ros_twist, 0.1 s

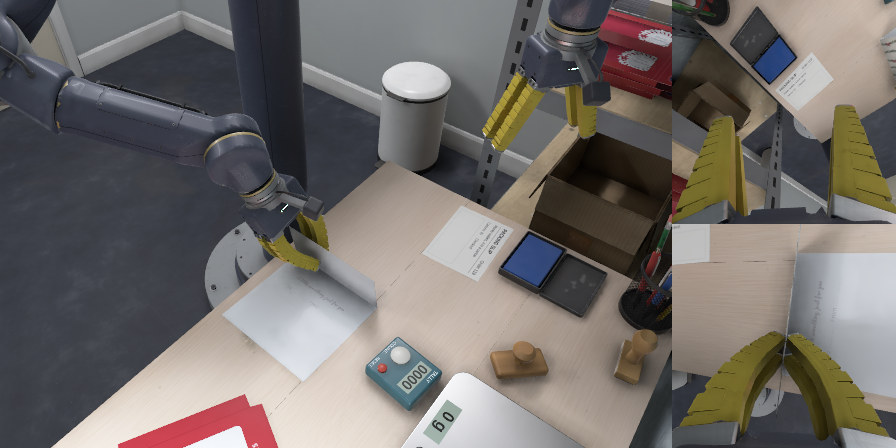R 571 -24 738, 21 42 -88, 58 -78 -23, 0. L 593 312 943, 0 0 -100, 0 -100 0, 110. Camera 1158 -138 1434, -68 17 -71, 25 97 0

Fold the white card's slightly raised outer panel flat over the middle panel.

right_twist: {linear: {x: 0.010, y: -0.020, z: 0.051}, angular: {x: 0.52, y: 0.40, z: -0.01}}
right_gripper: {position: 0.000}
left_twist: {linear: {x: 0.000, y: -0.001, z: 0.000}, angular: {x: 0.00, y: 0.00, z: 0.00}}
left_gripper: {position: 0.110}
